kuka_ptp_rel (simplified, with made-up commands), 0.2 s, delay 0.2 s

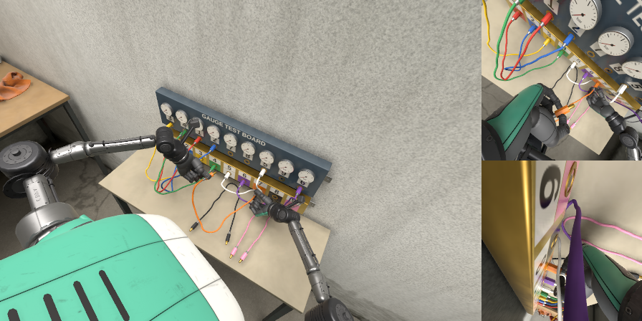R joints 52 24 -68 71 88 -38 135, 579 60 91, 36 93 -3, 0 -3 -100, 5, tips 17 33 106, 18 62 107, 6 43 71, -10 40 61, -21 39 56. L joints 101 77 -96 122 97 -65 120, 433 177 271, 3 -84 -55, -38 -52 77, 3, tips 18 -35 106, 18 -60 107, 6 -45 62, -10 -44 56, -22 -42 51. Torso joints 320. Base. Camera 45 -104 967, 58 26 -77, 50 -86 8

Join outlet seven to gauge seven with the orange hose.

R: PTP_REL {A1 -0.74, A2 2.03, A3 -0.34, A4 3.27, A5 -1.14, A6 0.52, A7 1.88}
R: GRIP(22.4)
R: SET_middle({middle_x 0.0, middle_y -0.1, middle_z 1.1})
R: SET_ring({ring_x 0.0, ring_y 0.1, ring_z 1.2})
R: SET_little({little_x -0.7, little_y 0.1, little_z 1.3})
L: PTP_REL {A1 -1.03, A2 -4.92, A3 -0.63, A4 -3.58, A5 -4.25, A6 -2.00, A7 10.95}
L: GRIP(0.0)
L: SET_thumb({thumb_x -0.9, thumb_y -1.8, thumb_z -1.8})
L: SET_index({index_x 0.0, index_y 1.0, index_z -1.0})
SET_base({forward -0.3, left -0.1, turn_left 0.01})
